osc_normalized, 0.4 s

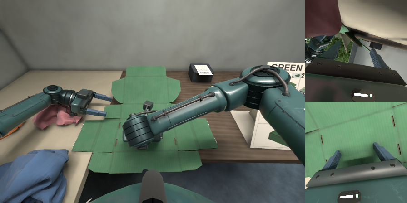R 391 32 18, 51 0 -86, 1 -100 0, 100. L 521 204 50, 0 -95 -31, 100 2 -6, 90. Base. Head 0 42. Camera 111 0 443, 74 0 -67, 0 -100 0

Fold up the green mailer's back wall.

[0.000, 0.000, 0.000, 0.000, 0.000, 0.000, -0.82, -0.047, -0.025, -0.097, -0.006, -0.004, 0.007, -0.95, 0.000, 0.000, 0.000, 0.000, 0.000]
